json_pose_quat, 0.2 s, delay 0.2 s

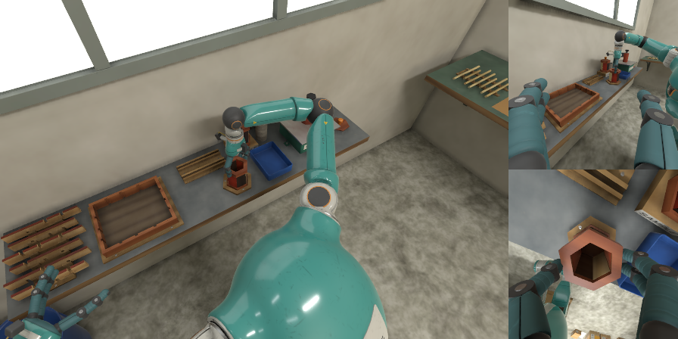R 450 -261 110, 2 0 -100, 17 -98 0, 80, tips 0 -51 145, 12 46 147, -12 46 146. L 421 333 250, 34 -94 -7, -94 -34 -4, 126, tips 0 75 145, 12 -74 147, -12 -74 147. Base. Camera -31 224 937, 39 -48 -78, -78 -63 0
{"right": {"position": [0.450, -0.261, 0.110], "rotation": [0.001, 0.996, 0.087, 0.008], "gripper": 0.080, "thumb": [0.000, -0.051, 0.145], "index": [0.012, 0.046, 0.147], "middle": [-0.012, 0.046, 0.146]}, "left": {"position": [0.421, 0.333, 0.250], "rotation": [0.379, 0.591, -0.430, 0.567], "gripper": 0.126, "thumb": [0.000, 0.075, 0.145], "index": [0.012, -0.074, 0.147], "middle": [-0.012, -0.074, 0.147]}, "base": [0.000, 0.000, 0.000]}

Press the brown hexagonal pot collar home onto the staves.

{"right": {"position": [0.449, -0.259, 0.127], "rotation": [0.000, 0.996, 0.087, 0.000], "gripper": 0.097, "thumb": [0.000, -0.058, 0.145], "index": [0.012, 0.055, 0.147], "middle": [-0.012, 0.056, 0.146]}}
